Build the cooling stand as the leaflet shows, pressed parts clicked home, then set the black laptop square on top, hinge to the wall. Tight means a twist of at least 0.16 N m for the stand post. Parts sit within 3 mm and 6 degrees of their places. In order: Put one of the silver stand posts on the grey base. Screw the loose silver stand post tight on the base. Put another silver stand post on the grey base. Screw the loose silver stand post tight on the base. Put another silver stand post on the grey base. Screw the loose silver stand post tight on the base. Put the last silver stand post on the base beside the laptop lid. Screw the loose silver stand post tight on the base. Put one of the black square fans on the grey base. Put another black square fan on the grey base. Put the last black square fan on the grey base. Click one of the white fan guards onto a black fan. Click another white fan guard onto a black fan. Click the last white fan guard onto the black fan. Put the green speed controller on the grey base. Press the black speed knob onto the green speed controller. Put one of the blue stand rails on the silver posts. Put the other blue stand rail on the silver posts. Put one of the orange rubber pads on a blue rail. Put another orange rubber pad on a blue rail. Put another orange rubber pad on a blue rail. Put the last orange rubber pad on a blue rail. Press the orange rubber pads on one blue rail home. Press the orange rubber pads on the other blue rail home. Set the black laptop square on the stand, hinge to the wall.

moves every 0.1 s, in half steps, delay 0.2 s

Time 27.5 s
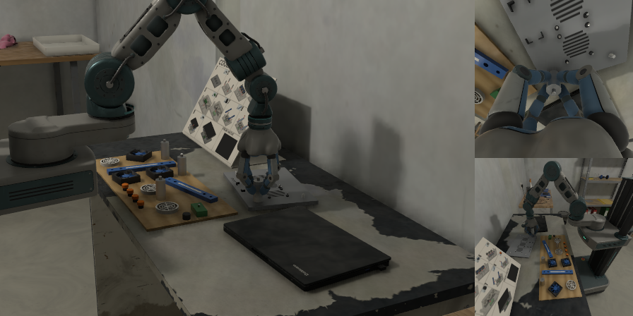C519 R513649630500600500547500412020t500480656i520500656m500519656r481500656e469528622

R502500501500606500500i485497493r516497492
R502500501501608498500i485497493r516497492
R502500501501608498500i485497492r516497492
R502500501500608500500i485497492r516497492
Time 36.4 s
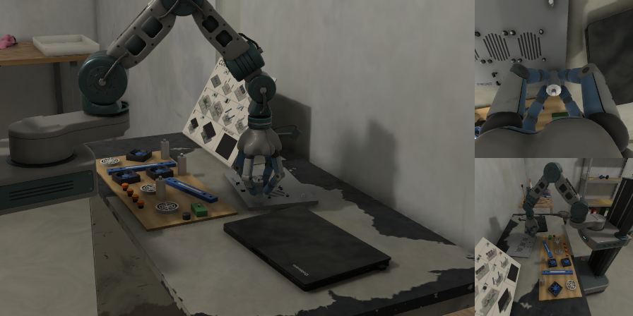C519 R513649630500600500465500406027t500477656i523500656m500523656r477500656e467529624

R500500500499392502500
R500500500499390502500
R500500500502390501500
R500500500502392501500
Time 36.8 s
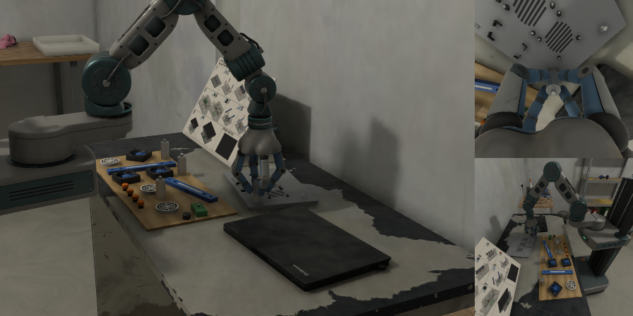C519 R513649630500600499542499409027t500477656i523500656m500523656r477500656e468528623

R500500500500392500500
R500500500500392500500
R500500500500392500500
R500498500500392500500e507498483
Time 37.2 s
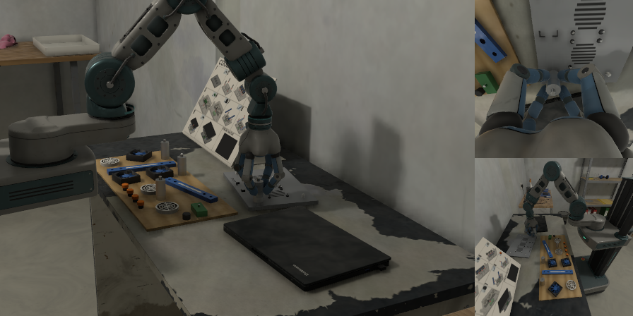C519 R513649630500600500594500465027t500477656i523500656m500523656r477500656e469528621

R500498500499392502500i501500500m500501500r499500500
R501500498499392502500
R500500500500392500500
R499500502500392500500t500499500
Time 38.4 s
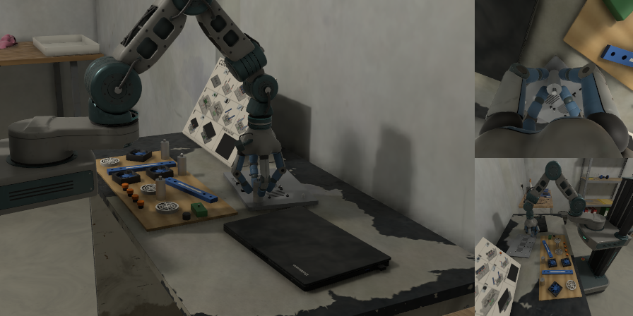C519 R513649630500600500458500591033t500474657i526500657m500526657r474500657e471528613

R500498500500392500500
R500498500500392500500
R500500500500400500500
R498500499500436500500
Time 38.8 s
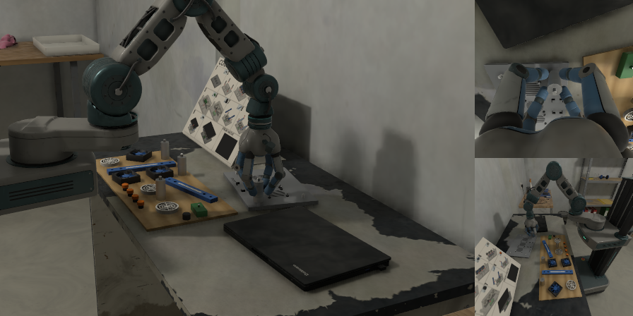C519 R513649630500600500406500535034t500473657i527500657m500526658r473500657e471528611

R498500499500474500500
hold
hold
R502500501500508500500t500506500i494500500m500494500r505500500
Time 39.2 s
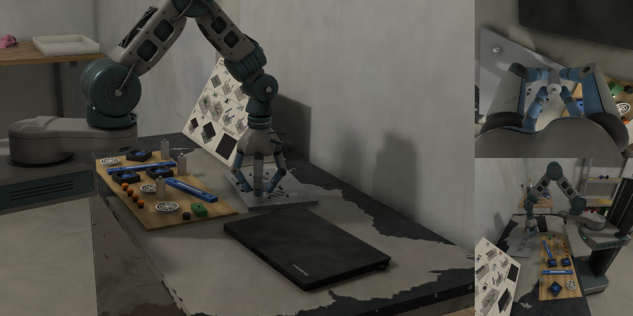C519 R513649630500600500400500506034t500473657i527500657m500526658r473500657e471529611

R500500500500520500500t500511500i489500500m500489500r511500500
R500500500500552500500t500504500i497500500m500497500r504500500
R500500500500586500500t500503498i494500497m500493497r506500497
R500500500500604500500t500506495i488500493m500487492r511500494
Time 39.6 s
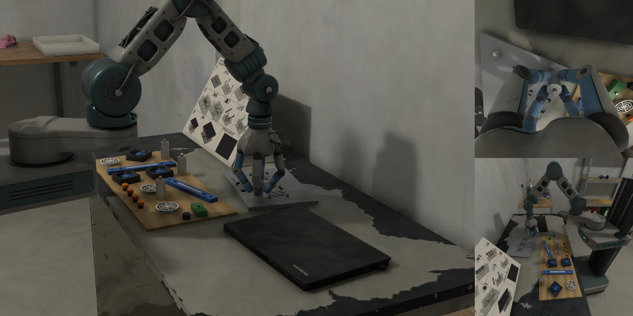C519 R513649630500600500403500524023t500480658i521500658m500522659r479500658e471528611

R500500500500608500500t500510495i482500491m500481490r516500492
R500498500500610500500i484500492m500483491
R500498500500610500500t500509496r514500493
R502498501500610500500
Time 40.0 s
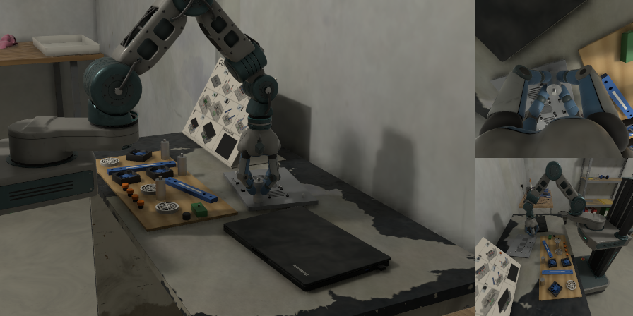C519 R513649630500600500447500585020t500480656i520500656m500520657r480500656e471528613

R502498501500608500500
R500498500500608500500
R500498500500608500500
R502498501500610500500
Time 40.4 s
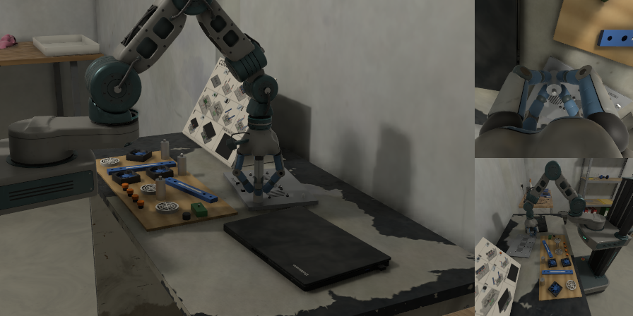C519 R513650630500600500522500598020t500480656i520500656m500520657r481500656e471527615

R502498501500610500500
R502498501500608500500
R502498501500608500500
R502498501500608500500
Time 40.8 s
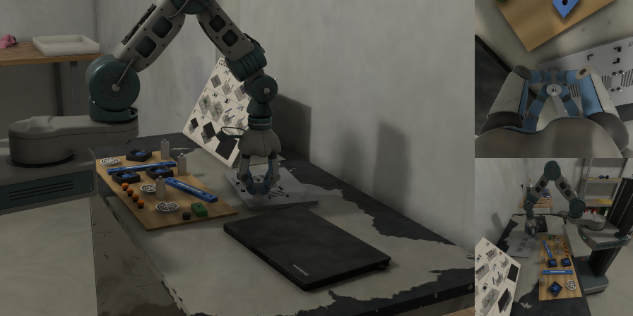C519 R513650630500600500585500553020t500480656i520500656m500520657r481500656e471527617

R502498501500608500500
R502498501500610500500
R502498501498610499500
R502498501499608497500
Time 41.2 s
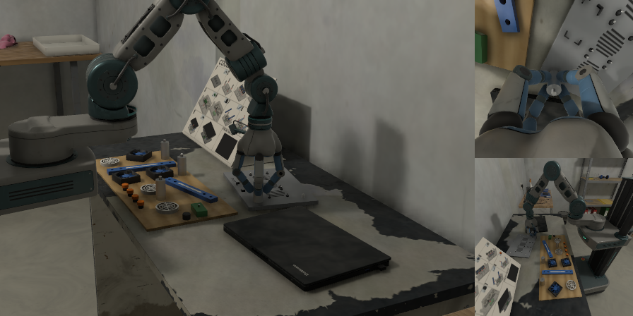C519 R513650630499600500597501477020t500480656i520500656m500520657r480500656e470528620

R502498501501608498500
R502498501501608498500
R502498501500608500500
R502498501500610500500
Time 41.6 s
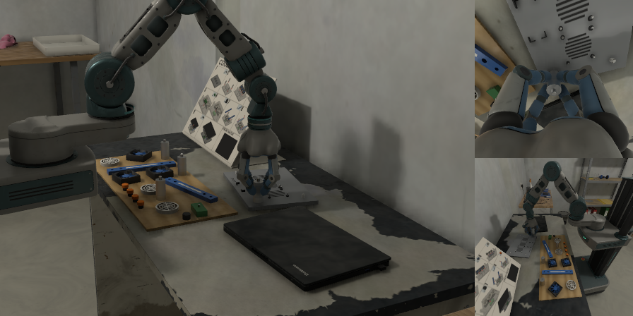C519 R513650630500600500553500415020t500480656i520500656m500520657r480500656e469528622

R502498501500610500500
R500498500498608499500
R500498500498608499500
R500498500501608498500
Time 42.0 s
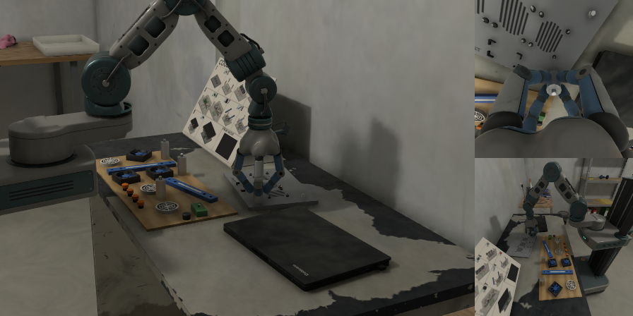C519 R513650630500600500477500403020t500481656i520500656m500520657r480500656e468529624

R500498500501610498500
R500498500500610500500
R500498500500602500500
R500498500500564500500
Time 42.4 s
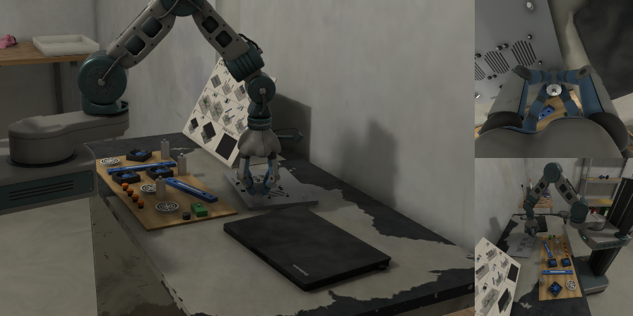C519 R513650630500600500415500448020t500481656i520500656m500520657r480500656e466530625

R500498500498524499500
hold
R500498500500500500500t500505498i490499495m501489495r508499496
Ri490499495m501489495r508499496
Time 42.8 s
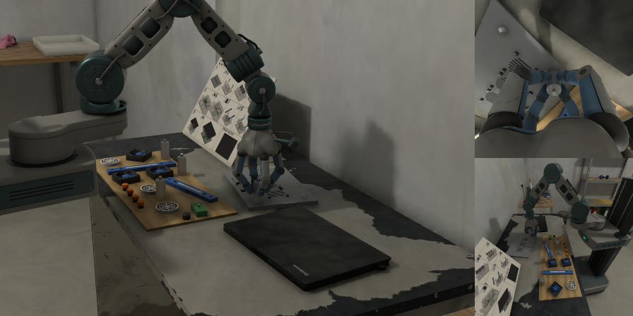C519 R513650630500600500403500474020t500481656i520500656m500520657r480500656e466530626

Ri490499495m501489495
R500498500500496500500t500503499i495500498m500494498r505500498
R500498500500492500500t500501500i499500500m500499500r501500500
R500498500500468500500t500498500i502500500m500502500r498500500
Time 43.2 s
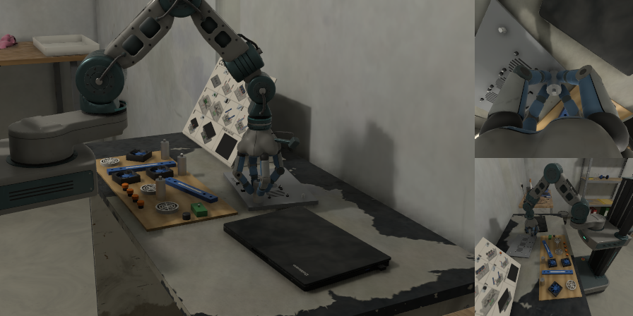C519 R513650630500600500404500473021t500480656i520500656m500520657r480500656e466530626

R500498500500430500500t500496500i504500500m500504500r496500500
R500500500500400500500m500503499
R500500500500392500500
R500500500500392500500t500499500i502500500m500502500
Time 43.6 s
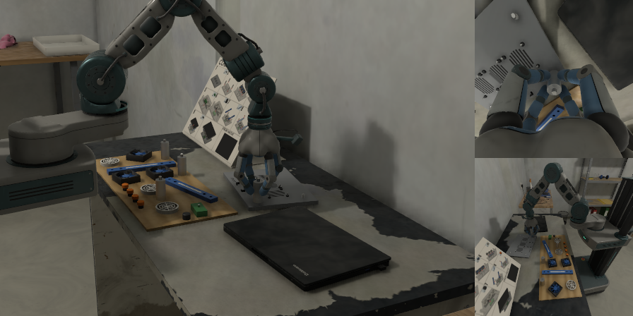C519 R513649630500600500424500435028t500477657i524500657m500524657r477500656e466529625

R500500500500392500500t500498500i502500500m500502500r498500500
R500500500500390500500t500498501r498500501
R500500500499390502500t500498501m500502501r498500501
R500500500499392502500i501500501
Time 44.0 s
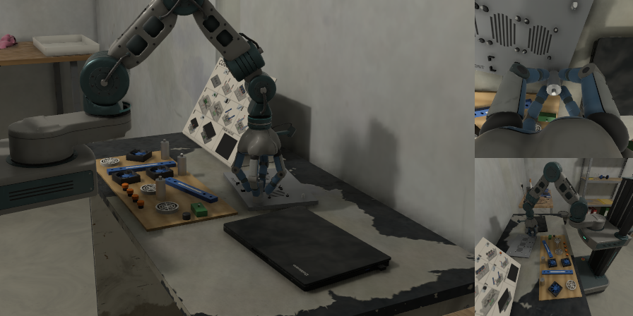C519 R513649630500600500493500400032t500475657i526500657m500526657r475500657e468528623

R500500500500392500500
R500500500500392500500r499500500
R500498500500392500500
R500500500500392500500
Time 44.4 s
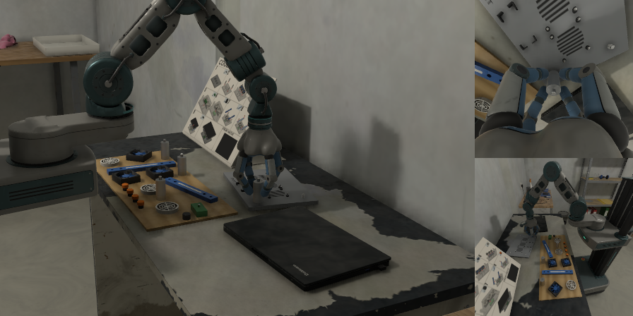C519 R513649630500600500566500425034t500474658i527500658m500527658r474500657e469528622

R501500498502392501500
R500500500499392502500
R500500500499392502500
R499500502500390500500
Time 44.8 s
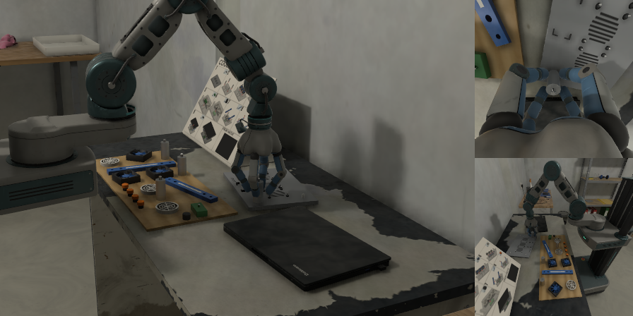C519 R513649630500600500600500493035t500474658i527500658m500527658r473500657e470527620

R500498500500390500500
R501498498500392500500
R500500500500392500500
R500500500500392500500
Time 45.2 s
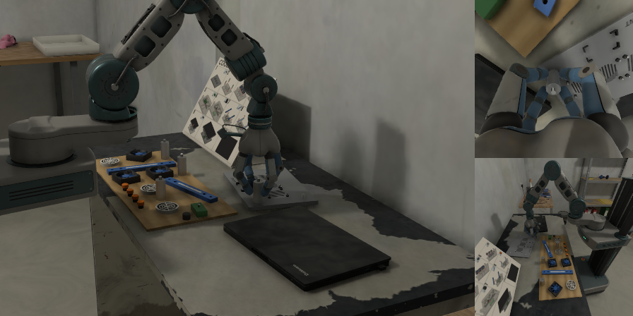C519 R513649630500600500575500566035t500474658i527500658m500527658r473500657e470527618

R500500500500392500500
R500500500499392502500
R500500500499392502500
R500498500500392500500
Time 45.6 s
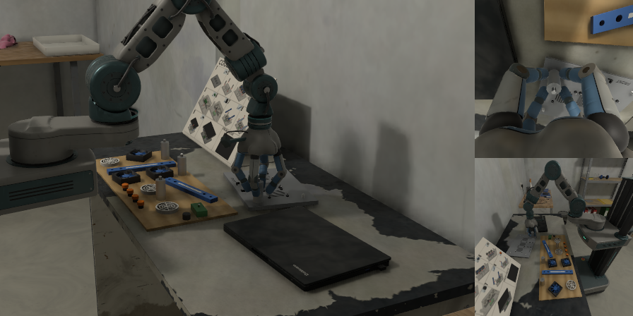C519 R513649630500600500507500600035t500474658i527500658m500527658r473500657e471527616

R500498500500392500500
R500500500500392500500
R500500500500392500500
R498500499500390500500
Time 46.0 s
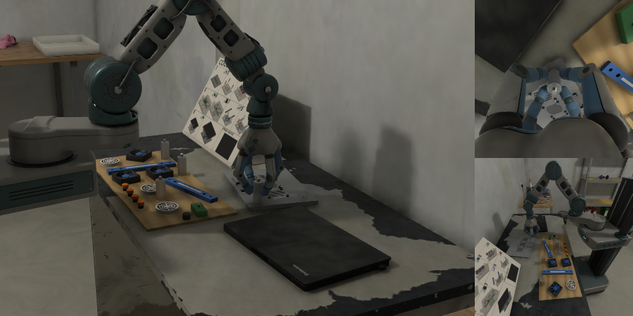C519 R513649630500600500435500576035t500474658i527500658m500527658r473500657e471528613

R498500499500390500500
R500500500500416500500
R502500501500458500500
R500500500
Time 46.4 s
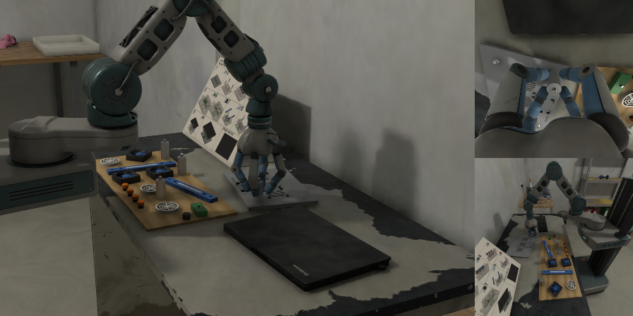C519 R513649630500600500401500513035t500474658i527500658m500527658r473500657e471528611

hold
hold
R500498500502506501500t500506500i493500500m500493500r506500500
R500500500502518501500t500503500i497500499m500497499r502500500
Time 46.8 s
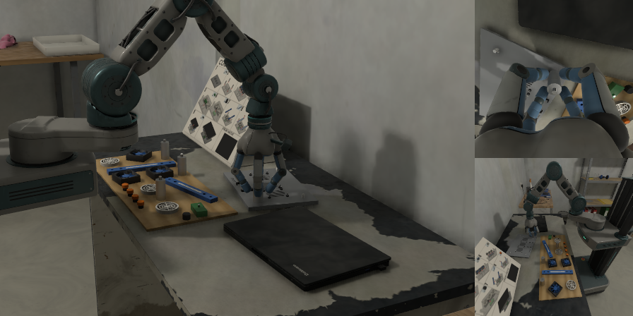C519 R513649630500600500400500507035t500474658i527500658m500527658r473500657e471528611

R500500500500552500500t500505498i491500497m500491497r508500497
R500500500500586500500t500505500i494500500m500494500r505500500
R500500500500604500500i496500500m500496500
R500500500500608500500t500499501i499500500m500499500r499500501
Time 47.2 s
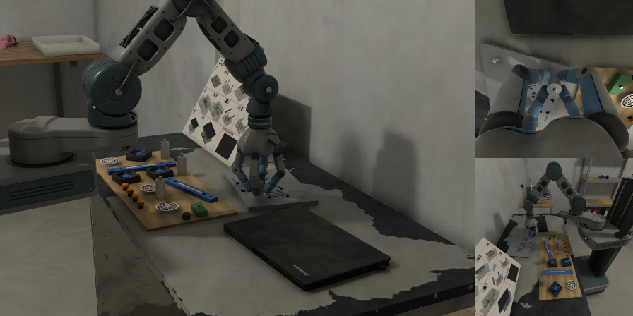C519 R513649630500600500409500541023t500479657i521500657m500521657r479500656e471528612

R500502500500610500500t500503497i492500495m500492495r506500496
R502502501500610500500t500508495i486500492m500485492r513500493
R502500501500610500500t500510494i483500491m500483491r516500491
R502500501500608500500
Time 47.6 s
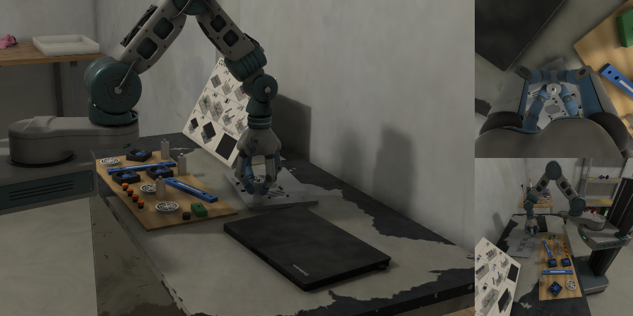C519 R513649630500600500465500594021t500480657i520500657m500520657r480500656e471527614

R502498501500608500500
R502498501500608500500r514500493
R502498501500610500500
R502498501500610500500
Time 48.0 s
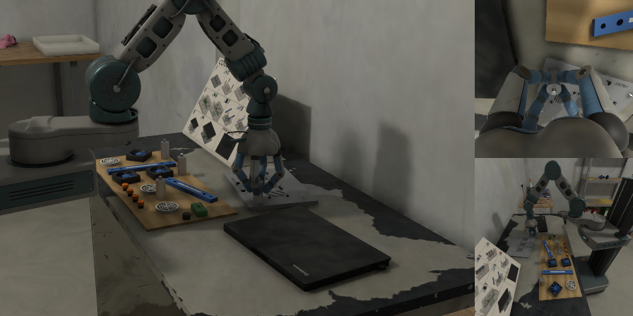C519 R513649630500600500541500591020t500480656i520500656m500520656r480500656e471527616

R502498501500608500500
R502498501500608500500
R502498501500608500500
R502498501500610500500
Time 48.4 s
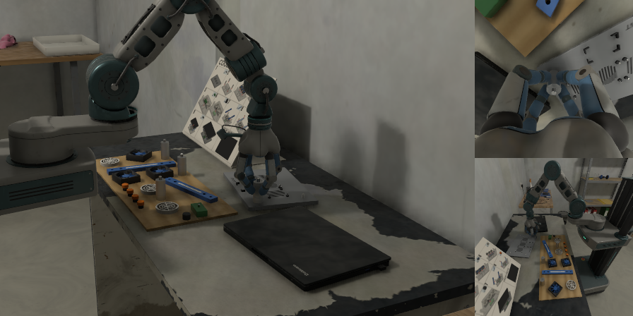C519 R513649630500600500594500535020t500480656i519500656m500519656r480500656e470527618

R500498500500610500500
R500498500500608500500
R500498500500608500500
R500498500500608500500
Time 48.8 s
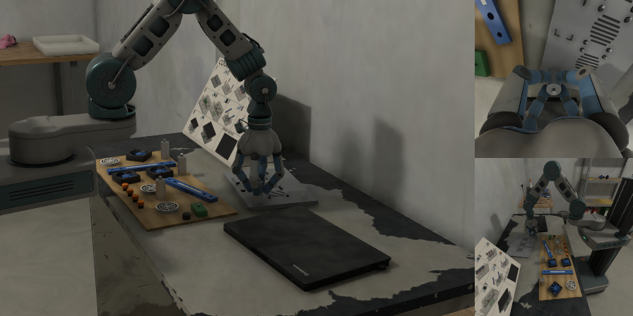C519 R513650630500600500591500458020t500480656i519500656m500520656r480500656e469528620

R500498500500608500500
R500498500500610500500
R500498500500610500500
R500498500500608500500
